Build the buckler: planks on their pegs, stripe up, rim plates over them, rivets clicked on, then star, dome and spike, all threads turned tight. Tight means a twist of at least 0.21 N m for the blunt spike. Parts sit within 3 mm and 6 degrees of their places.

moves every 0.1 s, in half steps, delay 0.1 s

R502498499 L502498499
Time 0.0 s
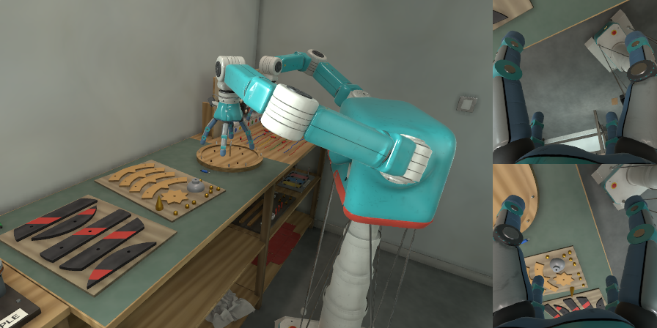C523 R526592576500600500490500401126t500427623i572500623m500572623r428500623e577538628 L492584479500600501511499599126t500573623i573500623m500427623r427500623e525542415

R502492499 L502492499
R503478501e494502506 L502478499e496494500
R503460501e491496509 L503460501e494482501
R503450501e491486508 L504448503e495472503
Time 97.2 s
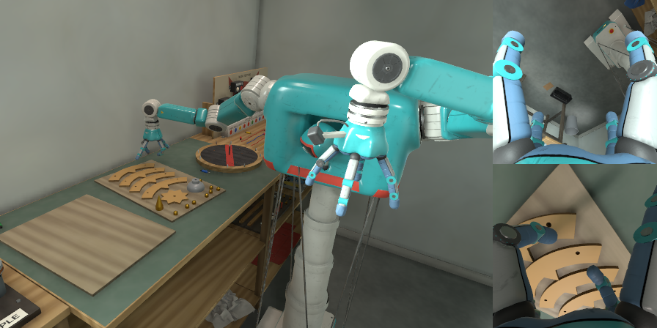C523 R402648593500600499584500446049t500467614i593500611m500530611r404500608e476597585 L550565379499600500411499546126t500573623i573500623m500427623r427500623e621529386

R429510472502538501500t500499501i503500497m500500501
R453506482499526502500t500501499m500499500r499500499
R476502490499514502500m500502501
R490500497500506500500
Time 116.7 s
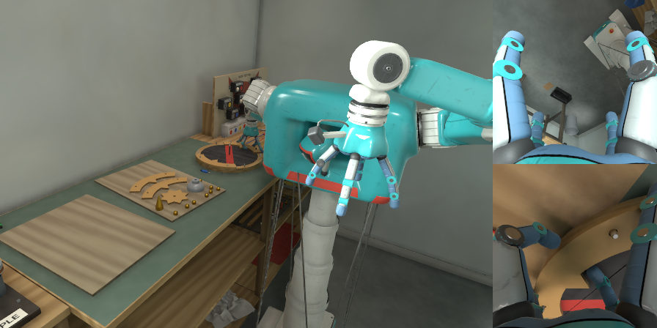C523 R516659663500600500431500427045t500471611i590500614m500530611r409500613e539597596 L550565379499600500411499546126t500573623i573500623m500427623r427500623e620531387

R495450494500498500500i500500499r497500496
R489426488501494502500i501500499r499500499e521488498
R471424470501484502500t500499500i503500497m500501500e523496492
R449440447500474500500i504500497e521506487
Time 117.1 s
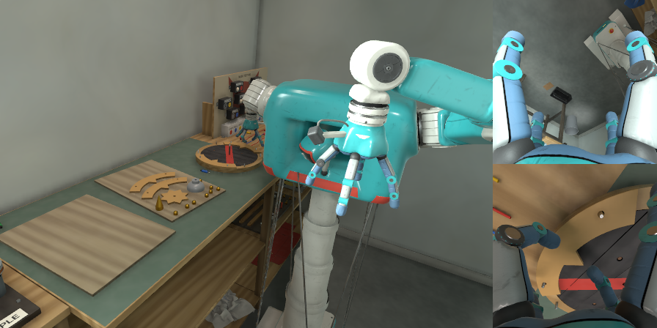C523 R514647661499600500434500425045t500471611i591500613m500529610r410500614e542595595 L550565379499600500411499546126t500573623i573500623m500427623r427500623e620531387

R428462428501464498500i504500497m500501501r497500497e513516485
R417484416500458500500e503524484
R411496408500454500500i502500499e494528486
R407498407498454499500e484526491
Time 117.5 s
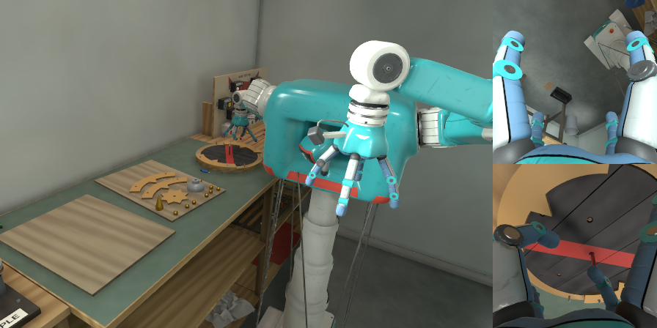C523 R498640645500600501457501410047t500470611i596500609m500530611r411500615e545598592 L550565379499600500411499546126t500573623i573500623m500427623r427500623e620531387

R403498406498452499500e474524496
R403498406499452502500i501500499e465522500
R406498404500452500500i502500498e458522502
R406498404500452500500e448518505
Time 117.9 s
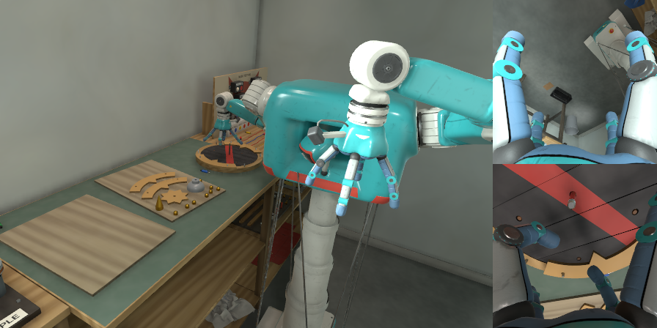C523 R478640625500600501491501400047t500470611i595500610m500530611r411500615e540603591 L550565379499600500411499546126t500573623i573500623m500427623r427500623e620531387

R407498407498454499500e439516507
R405498406498454499500e433510509
R405498406500452500500e431492519
R406498404500452500500e423488518
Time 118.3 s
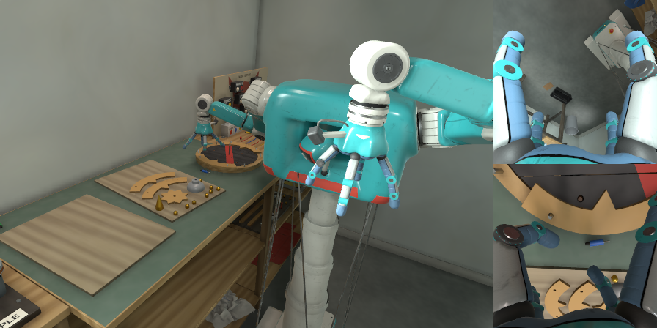C523 R457640604500600501526500404047t500470611i595500610m500530611r411500615e527607593 L550565379499600500411499546126t500573623i573500623m500427623r427500623e620531387

R408498405500454500500e415480518
R405498406498454501500e407480511
R407498407498452499500e398476504
R407498407500452500500e394472497
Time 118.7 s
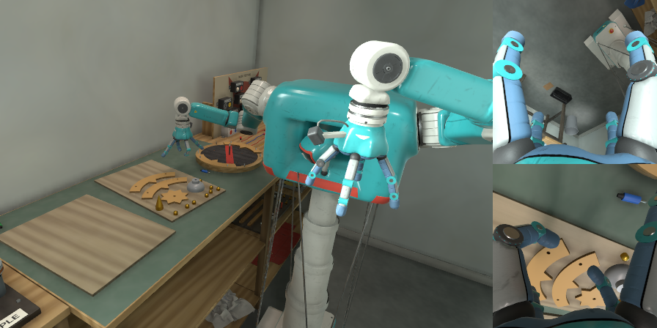C523 R437640584500600500558500419047t500470611i595500610m500530611r411500615e508603596 L550565379499600500411499546126t500573623i573500623m500427623r427500623e620531387

R405498406499452502500e390474483
R407498407499454502500e390466477
R414498413500458500500e396466470
R427498425500462500500
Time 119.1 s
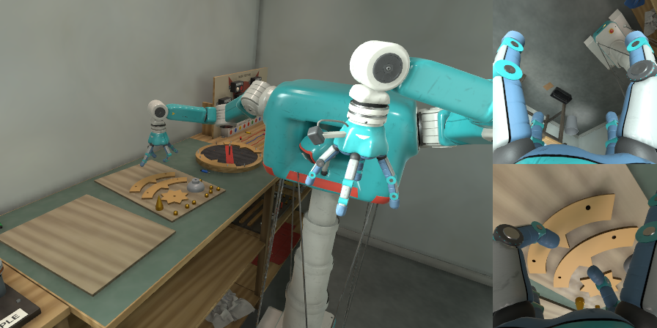C523 R416640563500600501583501444047t500470611i595500610m500530611r411500615e484596593 L550565379499600500411499546126t500573623i573500623m500427623r427500623e620531387

R442514443499470502500
R458536460499480502500
R477546478500488500500
R492540493
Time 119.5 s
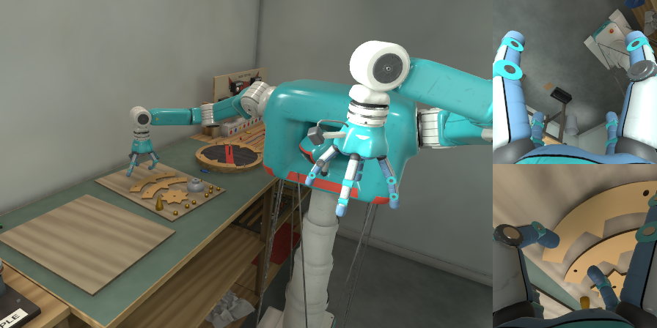C523 R405646552500600500592500462047t500470611i595500610m500530611r411500615e470594585 L550565379499600500411499546126t500573623i573500623m500427623r427500623e620531387

R500526500
hold
hold
R499498502
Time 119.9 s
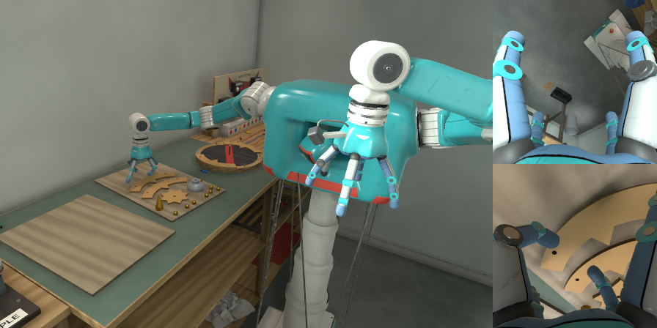C523 R404651551500600500593500463047t500470611i595500610m500530611r411500615e469596584 L550565379499600500411499546126t500573623i573500623m500427623r427500623e620531387

R499506502
R499518502498502499500
R499528504
R499536504
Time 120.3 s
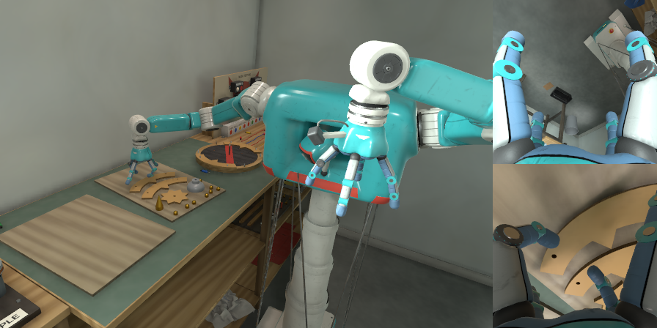C523 R404654551500600500593500462047t500470611i595500610m500530611r411500615e469597583 L550565379499600500411499546126t500573623i573500623m500427623r427500623e620531387

R499538504
R501532502498500501500
R501524502
R501518502
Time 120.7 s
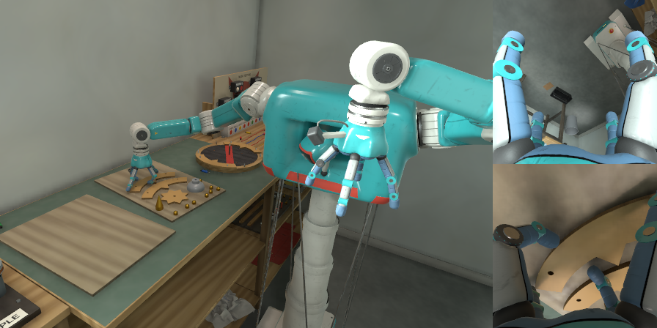C523 R404661552500600499593500462047t500470611i595500610m500530611r411500614e470600582 L550565379499600500411499546126t500573623i573500623m500427623r427500623e620531387

Rr494500495
R500502500i501500499r494500495
Ri502500498r494500495
Rr495500495
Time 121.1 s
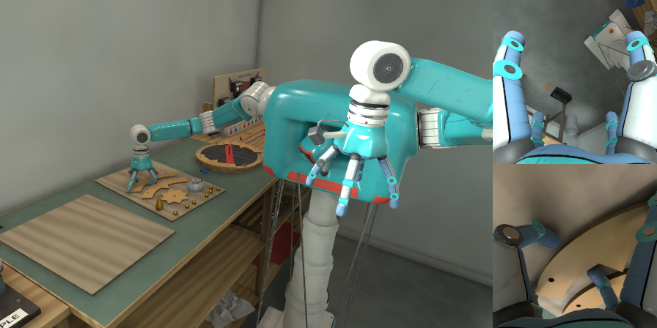C523 R404663552500600498593500462047t500470611i595500610m500530611r408500612e470601581 L550565379499600500411499546126t500573623i573500623m500427623r427500623e620531387

Rt500503500m500496500
Rt500509500
Rt500509500r498500498
Rt500506500m500496501
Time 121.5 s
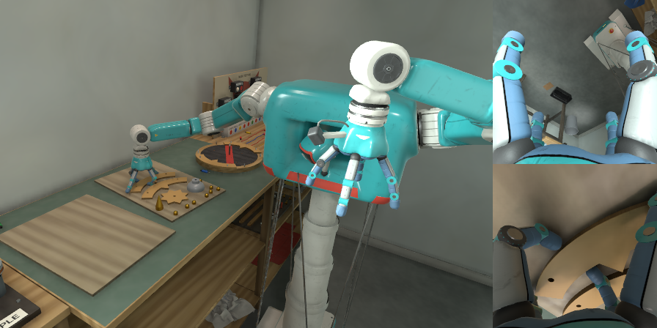C523 R404663552500600499593500462039t500475611i595500610m500528610r407500611e470601581 L550565379499600500411499546126t500573623i573500623m500427623r427500623e620531387

Rt500499500i501500499m500499500
Rt500501498m500494498r498500498
Rt500505496i498500502m500489495r501500501
Rt500508496i495500504m500487494r504500503
R501498502i493500506m500489495r505500504
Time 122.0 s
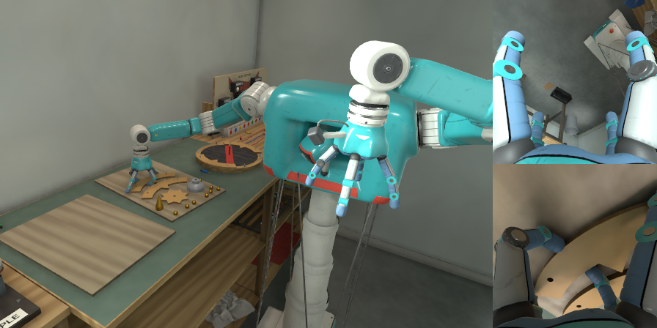C523 R404663552500600499593500462035t500477610i594500610m500526610r407500612e470601581 L550565379499600500411499546126t500573623i573500623m500427623r427500623e620531387

R501486502m500488495r506500505
R503468503t500508496i494500504e503494505
R509446513502500501500i494500504r506500504
R518434531m500487493
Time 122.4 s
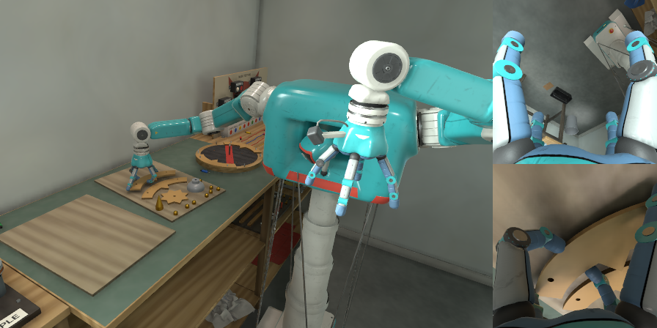C523 R404659552500600499593500462035t500478610i592500613m500526611r410500614e470600582 L550565379499600500411499546126t500573623i573500623m500427623r427500623e620531387

R532448554
R544470576501498498500
R554486596
R561492609500496500500e581484550
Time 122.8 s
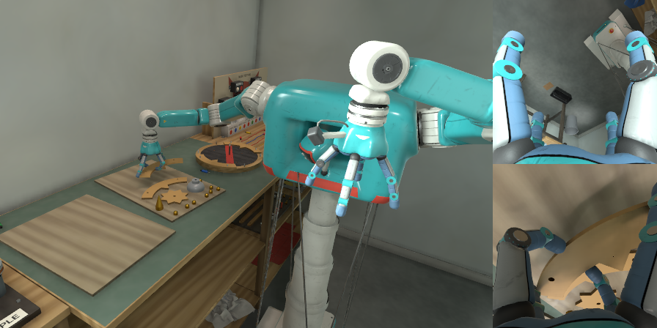C523 R412650566500600500593500463035t500478610i591500612m500526611r413500616e477594590 L550565379499600500411500546126t500573623i573500623m500427623r427500623e620531387

R565494614e587486543
R566494619500496500500e584496532
R565494616e580504520
R566494619500498500500e574514510
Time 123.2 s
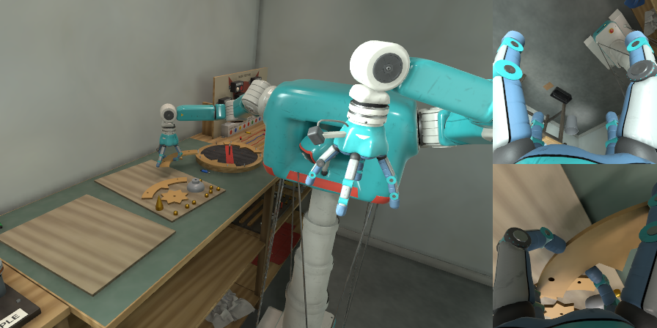C523 R426649591499600499594501465035t500478610i591500612m500526611r413500616e495592600 L550565379499600500411499546126t500573623i573500623m500427623r427500623e620531387

R567492617500498500500e563514505
R567496617501498498500e554510502
R566494619501496498500e544504501
R565494616e533500502
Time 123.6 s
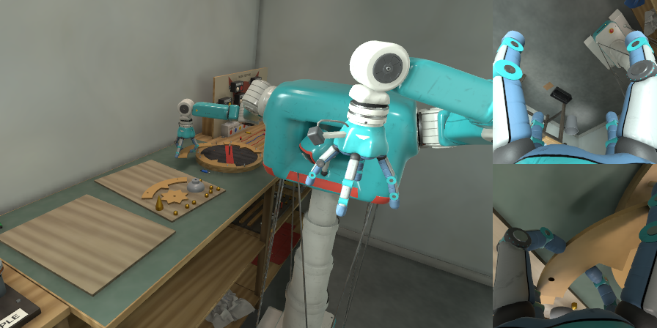C523 R440648616500600499594500467035t500478610i591500612m500526611r413500616e509594601 L550565379499600500411499546126t500573623i573500623m500427623r427500623e620531387

R563496609500498500500e524492505
R557494601502498501500e512496502
R544496582502496501500e502498501
R532502560
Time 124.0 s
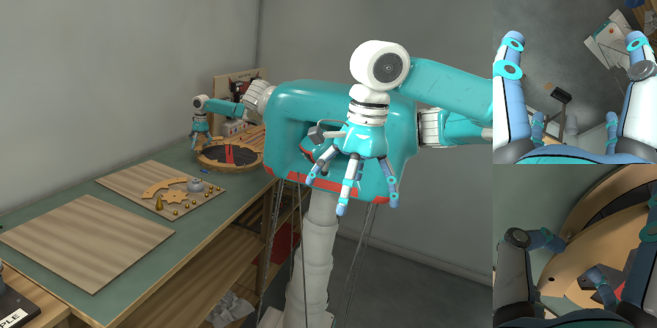C523 R453647639499600499595501468035t500478610i591500612m500526611r413500616e515593602 L550565379499600500411499546126t500573623i573500623m500427623r427500623e620531387

R519512535t500506497m500486492r503500502
R508518515
R503514503
R500504500
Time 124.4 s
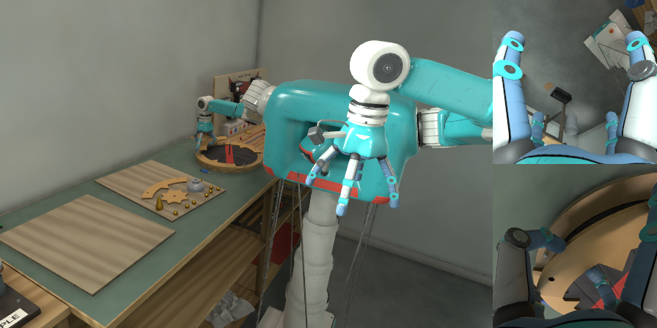C523 R457651645499600499595501469035t500478611i591500612m500526611r413500616e514593602 L550565379499600500411499546126t500573623i573500623m500427623r427500623e620531387

hold
hold
hold
R498498501
R495500503
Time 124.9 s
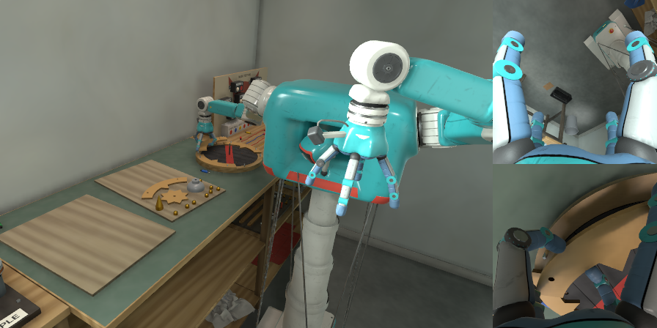C523 R457651645499600499595500469035t500478611i591500612m500526611r413500616e514593602 L550565379499600500411499546126t500573623i573500623m500427623r427500623e620531387

R493502504498500499500
R491502503
R490502505499502498500
R490502505
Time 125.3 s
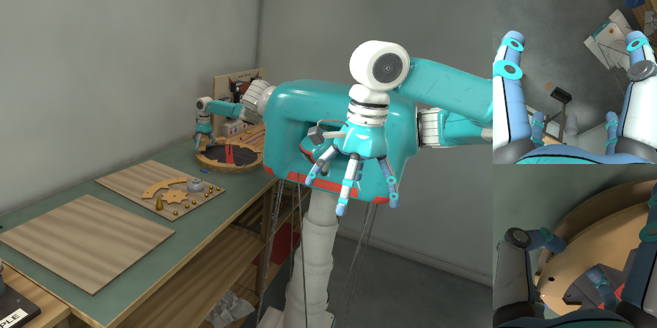C523 R455652646500600498595500469035t500478611i591500612m500526611r413500616e512593602 L550565379499600500411499546126t500573623i573500623m500427623r427500623e620531387

R491502503
R491502503
R493504504498500499500
R495508503
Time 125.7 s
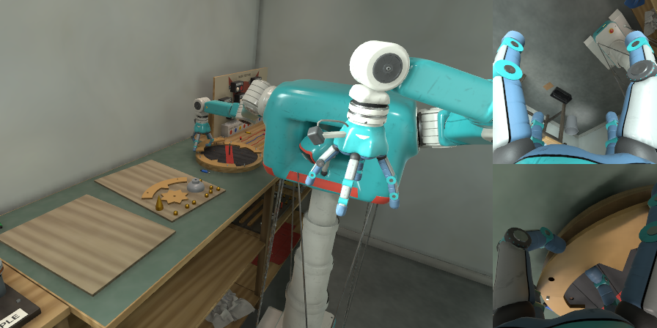C523 R453653647501600498595499469035t500478611i591500612m500526611r413500616e508592602 L550565379499600500411499546126t500573623i573500623m500427623r427500623e620531387

R498508501
R500508500
R502508501
R502510501
